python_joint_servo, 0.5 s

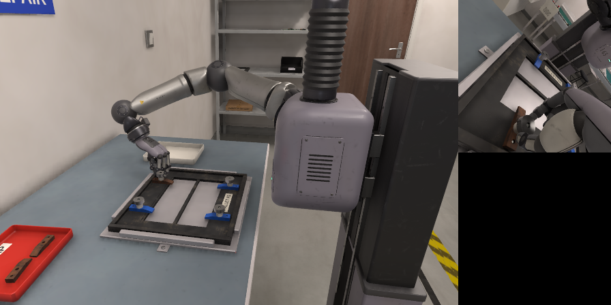R joints 108 38 55 77 136 97 42, 457 -182 41, 1 1 -100, -97 26 0, 10, tips 12 23 104, 12 56 105, 6 37 55, -9 35 49. Torso joints 707. Base. Camera 125 589 458, 15 -91 -40, -99 -16 0
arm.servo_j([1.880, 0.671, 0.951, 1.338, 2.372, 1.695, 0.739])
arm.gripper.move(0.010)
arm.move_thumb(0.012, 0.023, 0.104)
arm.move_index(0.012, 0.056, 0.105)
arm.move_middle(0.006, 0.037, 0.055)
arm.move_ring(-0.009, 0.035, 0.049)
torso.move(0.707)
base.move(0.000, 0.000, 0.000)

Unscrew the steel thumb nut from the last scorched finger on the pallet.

arm.servo_j([1.977, 0.540, 0.890, 1.591, 1.909, 1.774, -0.055])
arm.gripper.move(0.000)
arm.move_thumb(0.014, 0.037, 0.099)
arm.move_index(0.015, 0.038, 0.099)
arm.move_middle(0.006, 0.038, 0.053)
arm.move_ring(-0.009, 0.036, 0.047)
